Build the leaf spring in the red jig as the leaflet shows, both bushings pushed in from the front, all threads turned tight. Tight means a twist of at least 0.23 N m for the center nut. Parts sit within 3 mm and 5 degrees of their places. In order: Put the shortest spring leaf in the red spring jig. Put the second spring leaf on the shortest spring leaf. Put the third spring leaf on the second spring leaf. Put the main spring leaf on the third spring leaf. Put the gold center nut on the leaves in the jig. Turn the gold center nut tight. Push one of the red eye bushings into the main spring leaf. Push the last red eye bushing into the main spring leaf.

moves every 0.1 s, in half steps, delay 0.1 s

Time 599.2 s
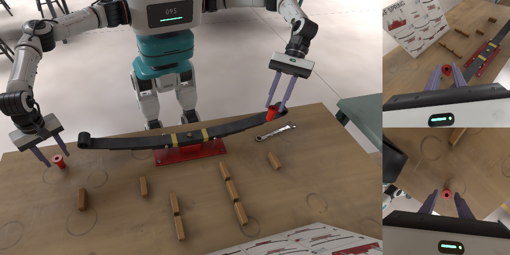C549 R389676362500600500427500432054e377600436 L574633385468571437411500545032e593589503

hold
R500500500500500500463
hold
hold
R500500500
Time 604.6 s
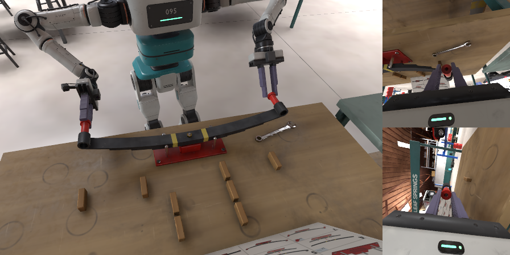C549 R414651382523500403500600500032e344611480 L587654425516571431597500523032e607592539

R504500491 L503502489
R504498491 L503500489
R503498489 L504500491
R503500489 L502500492
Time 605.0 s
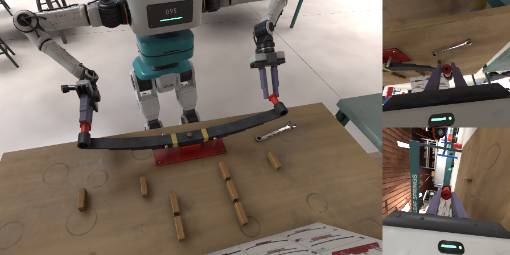C549 R415651380523500403500600500032e345610478 L588654423516571431597500523032e606592537

R503500489 L503500489
R504500491 L503500489
R504500491 L503500489
R501500490 L503500489
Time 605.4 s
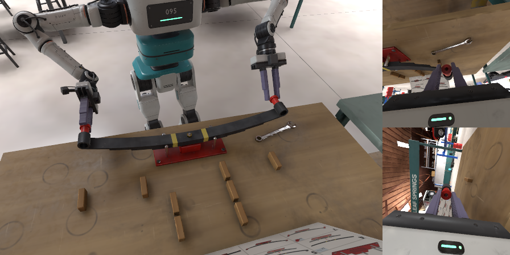C549 R416651378523500403500600500032e346610475 L588654420516571431597500523032e606591535

R501500490 L504500491
R503500489 L502500492
R504500491 L501500490
R504500491 L503500489
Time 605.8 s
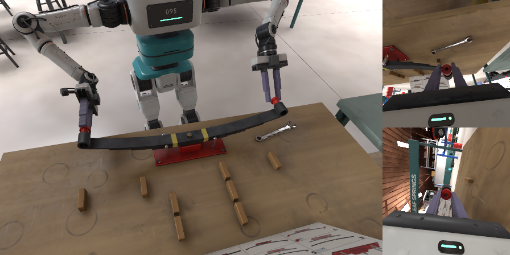C549 R416651375523500403500600500032e346610474 L589654418516571431597500522032e606591533

R503500489 L504500491
R503500489 L504500491
R501500490 L503500489
R501500490 L503500489
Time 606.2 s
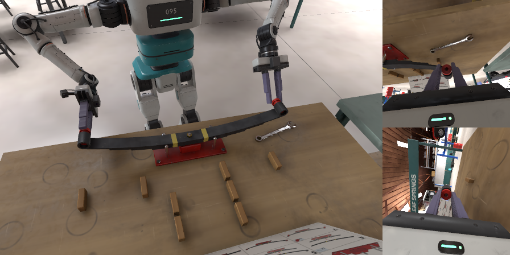C549 R417651373523499403500600499032e347611471 L589654416516571431597500523032e605591531

R504500491 L503500489e496492490
R504500491 L503500489
R503500489 L502500492
L501500494
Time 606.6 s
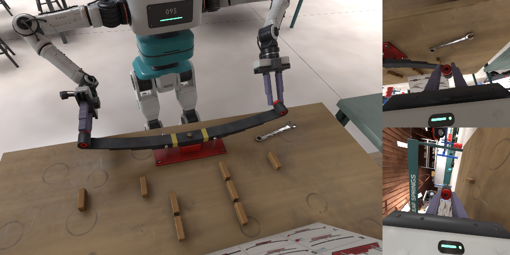C549 R417651371523500403500600499032e348610470 L590654413516571431597500523032e605590529

R500500500 L500500500
hold
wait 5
L501500497
R501500497 L502500496
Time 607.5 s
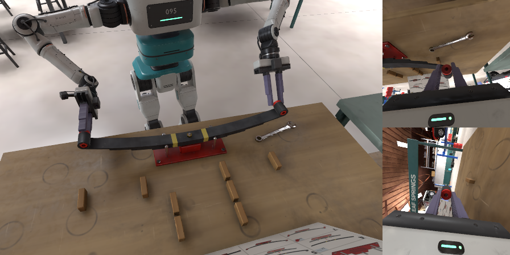C549 R417651371523500403500600499032e348610469 L590654413516571431597500523032e604590529

L501500494
hold
R502500496 L503500493
hold
hold
R501500494
hold
L502500492
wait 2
R501502497 L501502497500500500500
hold
